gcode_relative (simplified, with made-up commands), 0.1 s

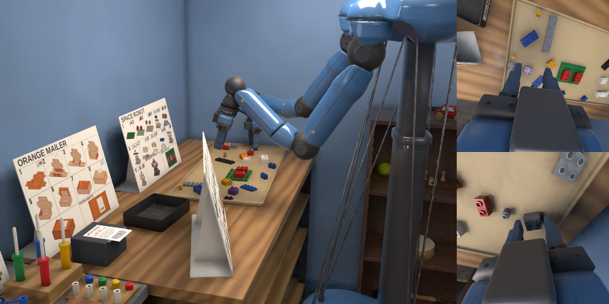R 501 -560 37, 0 0 -100, 47 -88 0, 43. L 563 58 207, 27 -9 -96, -1 -100 9, 44. Base. Camera 251 1839 706, 15 -95 -28, -99 -16 0

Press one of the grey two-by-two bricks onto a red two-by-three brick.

T1 G91 G1 X-0.8 Y0.2 Z-1.6
